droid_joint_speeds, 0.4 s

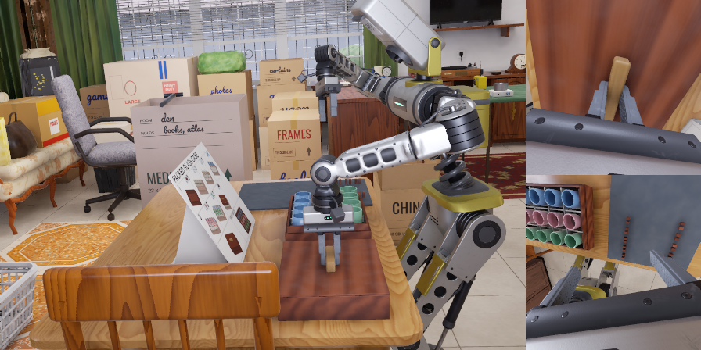R joints 128 91 -94 131 -57 101 -138, 266 -288 1053, 5 29 -96, 13 -95 -28, 110. L joints 100 74 -117 98 -89 73 -77, 410 412 833, -1 0 -100, 98 -17 -1, 19. Torso joints 362. Base. Camera 642 1634 1354, -7 -97 -25, -99 9 -6

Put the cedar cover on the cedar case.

[0.00, 0.01, 0.00, 0.00, 0.00, 0.00, 0.00, 0.00, 0.09, 0.04, 0.07, 0.04, 0.03, 0.15, 0.00, 1.00, 0.000, 0.000, 0.000, 0.000]
